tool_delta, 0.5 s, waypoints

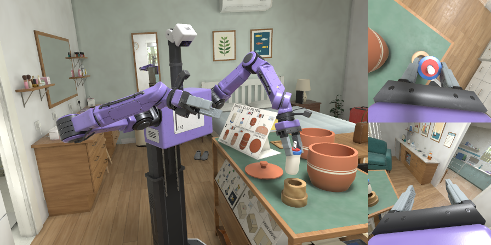R 77 153 734, 80 17 -57, -43 -48 -76, 78. L 412 377 918, 13 91 -39, -86 -9 -51, 52. Base. Camera 601, -1 25 97, 100 6 0

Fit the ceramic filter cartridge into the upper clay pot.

R498510534474508437500 L514589412427485495490 B500500500
